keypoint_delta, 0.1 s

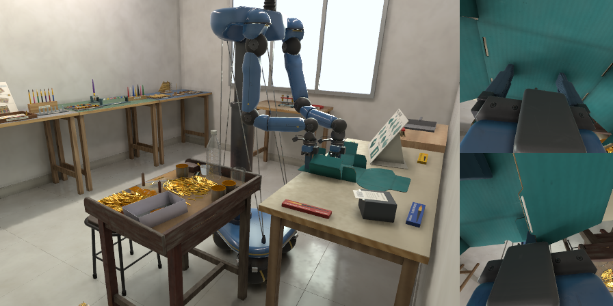R 423 573 1590, 4 100 4, -55 5 -83, 0. L 573 582 1618, 0 100 0, -55 0 -84, 90. Base. Camera 596, 1 30 95, 100 -2 0

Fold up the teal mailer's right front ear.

R501506499498501500498500500 L500511501497501498502500505 B500500500
